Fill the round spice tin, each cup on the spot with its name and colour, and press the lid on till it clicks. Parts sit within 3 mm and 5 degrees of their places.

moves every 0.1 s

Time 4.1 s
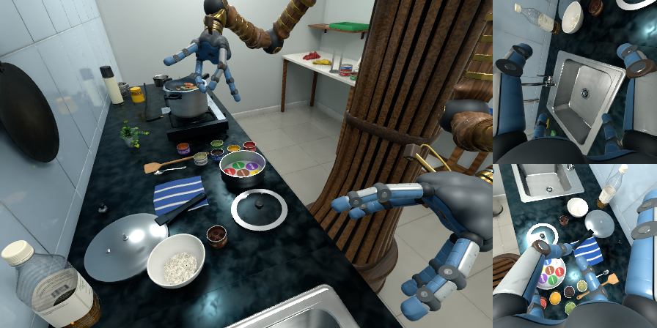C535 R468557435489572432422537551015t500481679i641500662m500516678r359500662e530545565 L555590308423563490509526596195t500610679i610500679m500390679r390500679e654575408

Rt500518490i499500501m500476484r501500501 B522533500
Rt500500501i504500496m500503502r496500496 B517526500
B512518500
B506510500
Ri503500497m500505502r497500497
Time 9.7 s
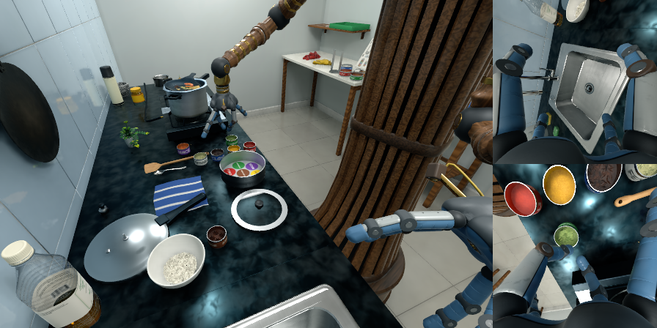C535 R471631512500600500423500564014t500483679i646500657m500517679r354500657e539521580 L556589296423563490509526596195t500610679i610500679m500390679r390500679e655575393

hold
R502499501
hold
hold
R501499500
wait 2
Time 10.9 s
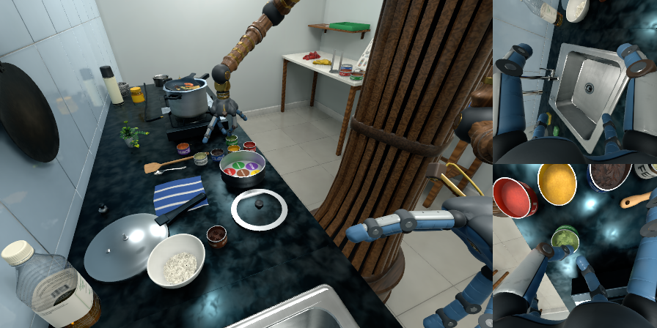C535 R471639512501600500423501563011t500485679i646500657m500516679r354500657e533517579 L556589296423563490509526596195t500610679i610500679m500390679r390500679e655574393

R501514501m500495500
R502510500500500501500t500506500m500495500
R502506500t500506500m500495500
R502503500m500494500
Rt500504498i499500501m500494497r500500501
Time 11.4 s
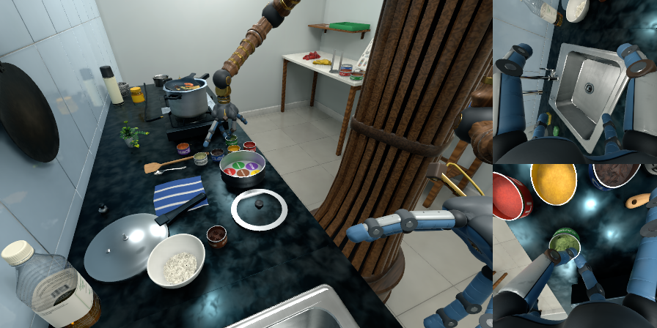C535 R471643512500600500423500563000t500493680i646500657m500510680r354500657e532519577 L556589296423563490509526596195t500610679i610500679m500390679r390500679e655574393

Rt500512492i495500504m500480487r505500504
Rt500522484i493500506m500468475r507500506
Rt500526480i492500506m500463469r510500508
Rt500525482i492500506m500464470r506500505
R501491499i492500506m500463470r504500503
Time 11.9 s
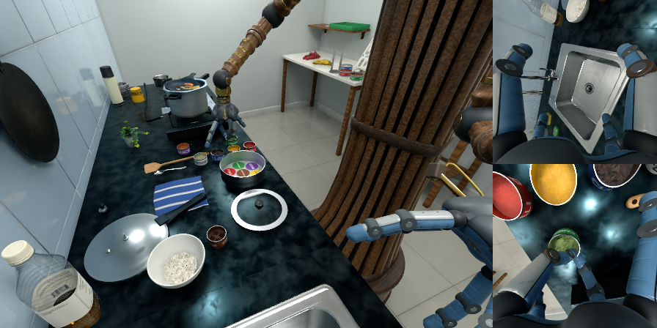C535 R471643512500600500423500563000t500494678i636500665m500508678r368500669e532519577 L556589296423563490509526596195t500610679i610500679m500390679r390500679e655575393

R501478499i492500505r502500501
R502467497500497500500i492500505r502500502e496482509
R504462492500493500500i492500505r503500502e491476509
R505467488500488500500i492500505r503500502
R505479486500484499500i491500505r501500501
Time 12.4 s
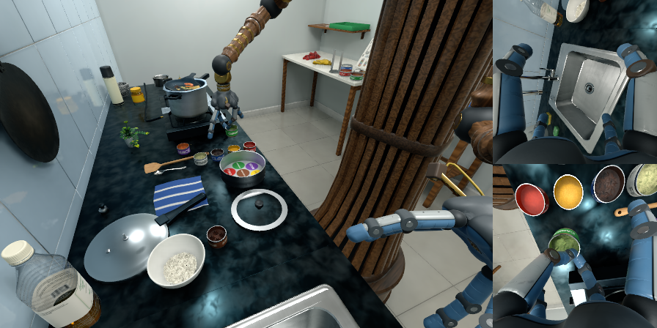C535 R472628509499600500416499555000t500494678i625500673m500508678r373500672e530509582 L556589296423563490509526596195t500610679i610500679m500390679r390500679e655574393

R505489486501481499500
R505494487501481500500i494500503
R505496487500481500500
R505496487500481500500
R505497486500481500500e482490492
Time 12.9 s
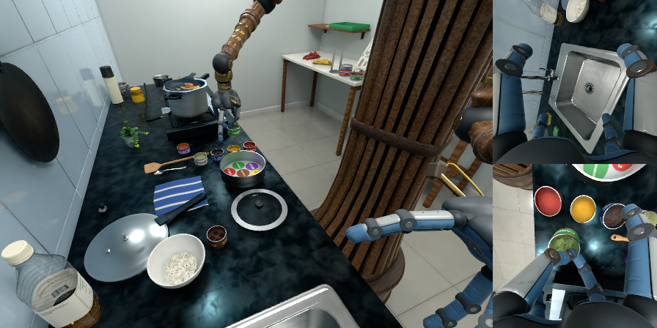C535 R474625502499600501402499522000t500494678i617500677m500508678r371500671e522504579 L556589296423563490509526596195t500610679i610500679m500390679r390500679e655574393

R505498487500482499500
R505499487500482499500
R505499487500481500500
R506499486500481500500
R506499486500481500500
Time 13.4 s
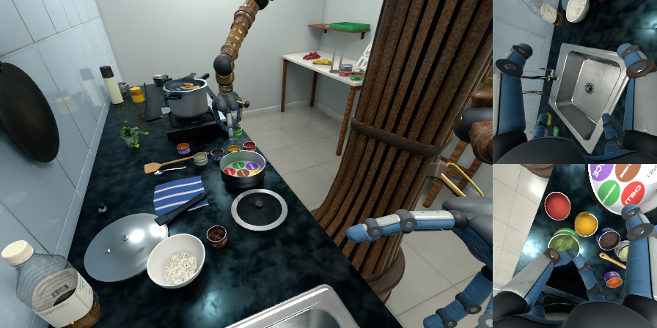C535 R476625494500600501401500485000t500494678i616500677m500508678r371500671e514500575 L556589296423563490509526596195t500610679i610500679m500390679r390500679e655575393

R506499487500481500500e482492487
R505499487500482500500
R505499487501482500500
R505499486501481499500
R505499486500481499500
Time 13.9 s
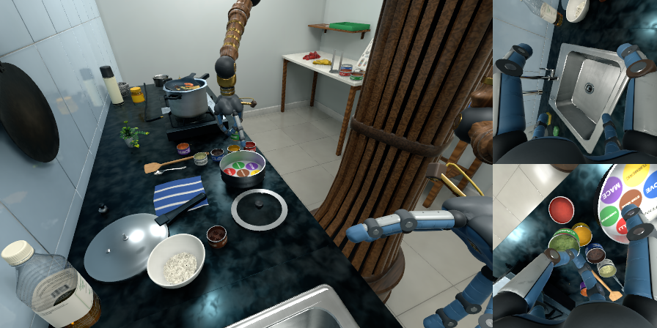C535 R478625487500600502413501451000t500494678i616500677m500508678r371500671e505496568 L556589296423563490509526596195t500610679i610500679m500390679r390500679e655575393

R505499487500481500500
R506499487500481500500
R506499487501482500500e483492483
R505499486501482500500
R505499486500481499500
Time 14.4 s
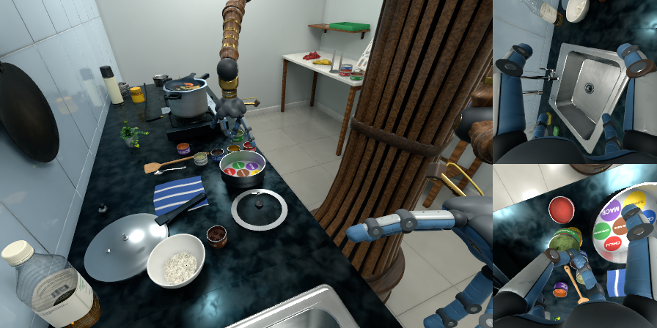C535 R481625479499600502439501421000t500494678i616500677m500508678r371500671e497492560 L556589296423563490509526596195t500610679i610500679m500390679r390500679e655574393

R505500487500481499500e491500488
R505499487500481500500e497508492
R506499487501481500500t500524483i499500500m501463469e495507490
R506499487501482500500e489499484
R505499486500482500500
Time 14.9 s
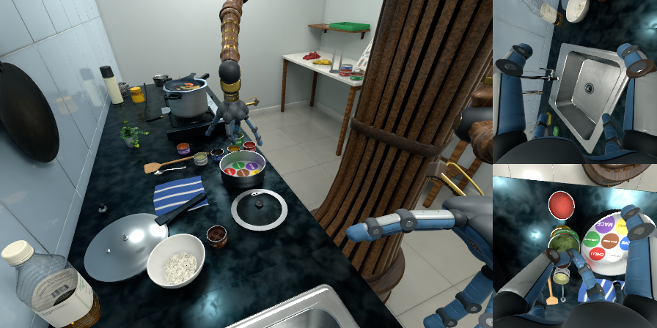C535 R483625472499600503471502404000t500494678i615500677m500508678r371500671e493493554 L556589297423563490509526596195t500610679i610500679m500390679r390500679e655575393

R505499486500481500500
R505500486501481499500e491501485
R505499487501481499500e497509490
R506499487500481500500e496506490
R506499487500482500500
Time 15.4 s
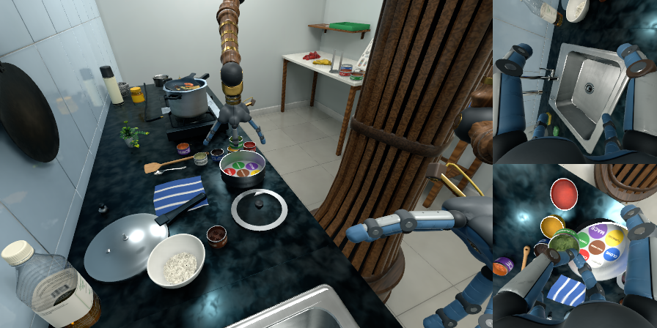C535 R485626465499600503507503400000t500494678i615500677m500508678r371500671e490493547 L556589296423563490509526596195t500610679i610500679m500390679r390500679e655574393

R506499485501482500500
R506499483501482500500
R506500481500484499500
R507500480500488499500
R506499484500493500500
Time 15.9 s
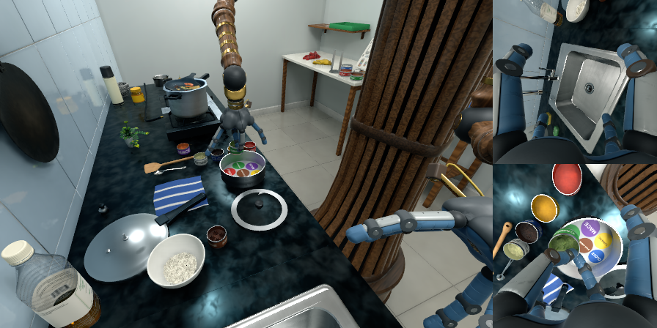C535 R488626456499600504534504406000t500494678i615500677m500508678r371500671e484492536 L556589296423563490509526596195t500610679i610500679m500390679r390500679e655575393

R504499492
hold
hold
hold
R501504501
